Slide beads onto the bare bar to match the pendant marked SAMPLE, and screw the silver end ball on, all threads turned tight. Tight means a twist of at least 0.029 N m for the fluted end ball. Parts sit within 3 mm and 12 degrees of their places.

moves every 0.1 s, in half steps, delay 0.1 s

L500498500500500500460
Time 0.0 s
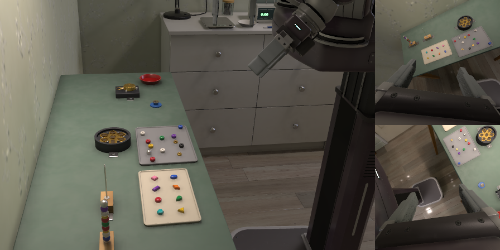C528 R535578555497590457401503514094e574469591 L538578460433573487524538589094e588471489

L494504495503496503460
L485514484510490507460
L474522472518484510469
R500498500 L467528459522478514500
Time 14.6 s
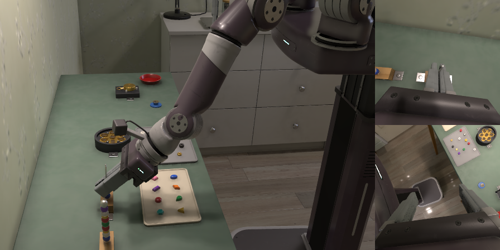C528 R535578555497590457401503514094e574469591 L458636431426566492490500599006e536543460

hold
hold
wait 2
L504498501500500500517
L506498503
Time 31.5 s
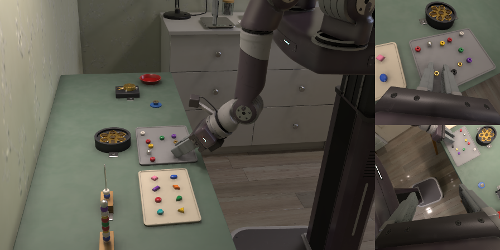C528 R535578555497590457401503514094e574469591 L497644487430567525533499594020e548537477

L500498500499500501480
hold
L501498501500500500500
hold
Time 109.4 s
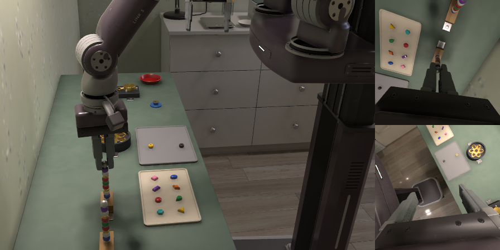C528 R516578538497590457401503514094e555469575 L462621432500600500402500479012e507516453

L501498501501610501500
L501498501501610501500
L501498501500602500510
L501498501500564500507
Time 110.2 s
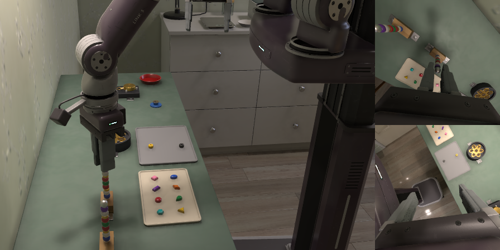C528 R516578538497590457401503514094e555469575 L462621432500600500439500579019e507516454

hold
L501498501500454500500
L501498501500406500500
L501498501500390500500
L501498501497390500500
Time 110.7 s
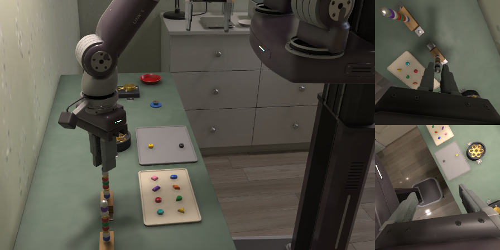C528 R516578538497590457401503514094e555469575 L462621432500600500410500544019e507516453

L501498501497390500500
L503498503500388500500
L503496503500388500500
L501496501500388500500
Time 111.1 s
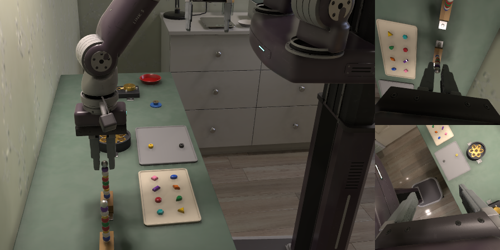C528 R516578538497590457401503514094e555469575 L462621432500600500407500464019e508516454

L501498501500388500500
L501498501499388499500
L501498501499388499500
L501498501500390500500
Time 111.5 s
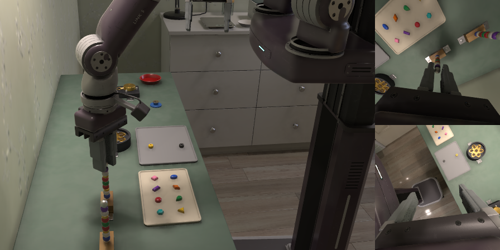C528 R516578538497590457401503514094e555469575 L462621432500600500466500406019e507516454

L504498501499390501500
L504496501499390501500
L501496501500390500500
L501498501500388500500
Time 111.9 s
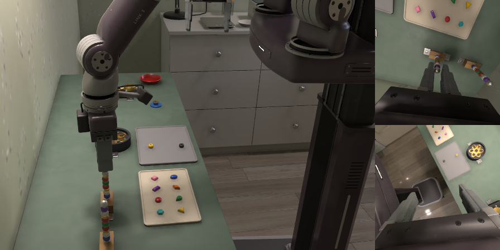C528 R516578538497590457401503514094e555469575 L462621432500600500546500411019e508516453

L503500503500390500500
L503498503500390500500
L501498501500388500500
L501498501499388499500
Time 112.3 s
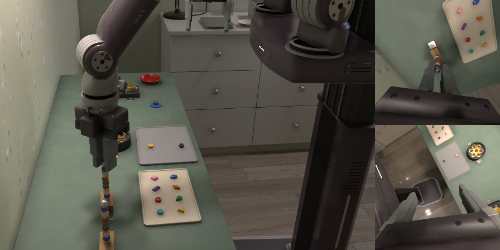C528 R516578538497590457401503514094e555469575 L462621432500600500597500475019e508516453

L501496501499390499500
L501496501499390501500
L501498501499390501500
L501498501500390500500
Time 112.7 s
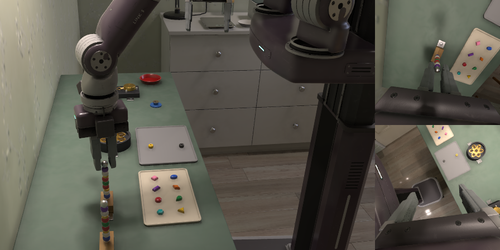C528 R516578538497590457401503514094e555469575 L462621432500600500584500555019e508516454

L501498501500388500500
L503498503499396501500
L503498503497434500500
L501496501500478500500
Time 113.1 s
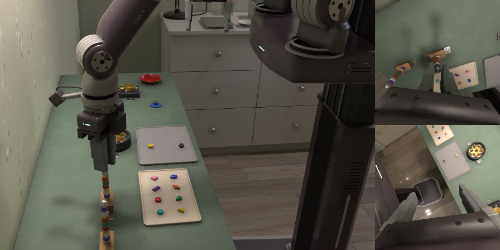C528 R516578538497590457401503514094e555469575 L462621432500600500521500598019e508516454

hold
L501498501500500500490
hold
hold
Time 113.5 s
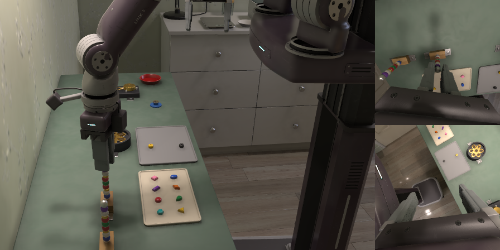C528 R516578538497590457401503514094e555469575 L462621432500600500517500599012e508516454

hold
L503498503500500500497
L503498503500500500504
hold
L501498501
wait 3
L501498501500548500500
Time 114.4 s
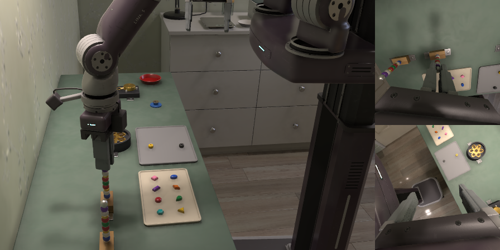C528 R516578538497590457401503514094e555469575 L462621432500600500517500599012e508516454

L501498501500594500500
L501498501500610500500
L501498501501610501500
L503498503501612501500
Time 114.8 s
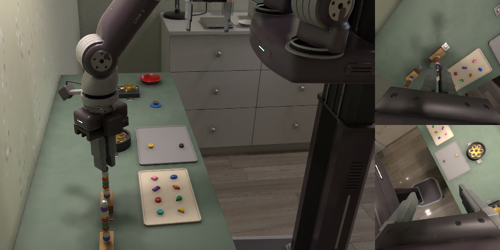C528 R516578538497590457401503514094e555469575 L462621432500600500581500559012e508516454

L503498503500610500500
L503498503501610499500
L501498501501612499500
L503498500500610500500
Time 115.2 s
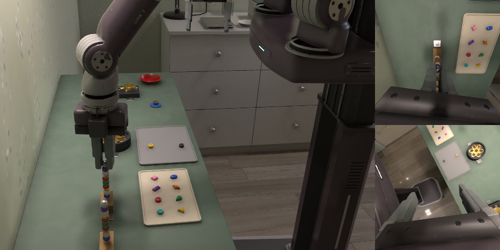C528 R516578538497590457401503514094e555469575 L462621432500600500600500491012e508516454

L503498500500612500500
L501498501500610500500
L501498501500610500500
L501498501500610500500
